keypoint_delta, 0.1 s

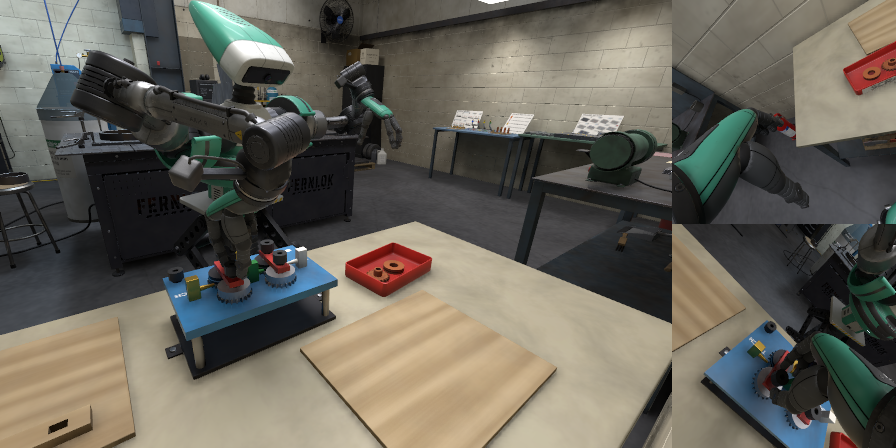R -151 244 441, 1 100 0, -74 0 67, 18, tips 15 24 125, 15 69 126, 6 44 74, -10 40 66, -21 39 59. L 130 131 1028, 1 100 0, -84 1 54, 96, tips 15 12 123, 21 -106 124, 4 -106 125, -13 -107 122, -28 -104 102. Base. Camera 383, 1 36 93, 100 -3 0

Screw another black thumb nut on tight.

R501501499495499503501499497t500500500i500500500m500500500r500500500l499500500 L500500499 B500500500
